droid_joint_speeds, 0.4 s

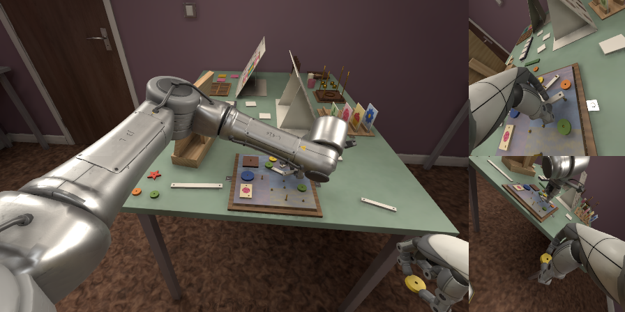R joints 117 81 -119 142 -122 41 -109, 420 -195 103, 0 0 -100, 88 48 0, 12, tips 17 32 122, 18 71 123, 7 48 73, -11 45 65. L joints 88 34 -91 98 60 -94 128, 698 65 52, 0 0 -100, -74 -67 0, 1, tips 18 -39 123, 19 -64 123, 7 -48 69, -11 -45 62. Torso joints 612. Base. Head 23 37. Camera 135 32 524, 73 31 -61, 39 -92 0

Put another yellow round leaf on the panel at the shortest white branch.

[0.00, 0.00, 0.00, 0.00, 0.00, 0.00, 0.00, 1.00, 0.000, 0.000, 0.000, 0.000, 0.000, 0.000, 0.000, 0.000, 0.000, 0.000, 0.000, 0.000, -0.02, -0.01, 0.00, -0.02, 0.00, 0.00, 0.04, 1.00, 0.000, 0.000, 0.000, 0.000, 0.000, 0.000, 0.000, 0.000, 0.000, 0.000, 0.000, 0.000, 0.000, 0.000, 0.000, 0.000, 0.00, 0.00]
